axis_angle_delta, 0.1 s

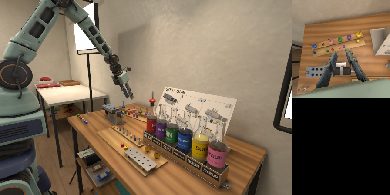R 607 97 190, 49 10 -87, 20 -98 0, 34. Base. Camera 64 -734 422, 63 74 -24, 77 -64 1

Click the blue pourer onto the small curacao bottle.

position: 1.8 5.2 -1.5; rotation: 0.07 -0.03 1.00 3.9
base: 0.0 0.0 0.0
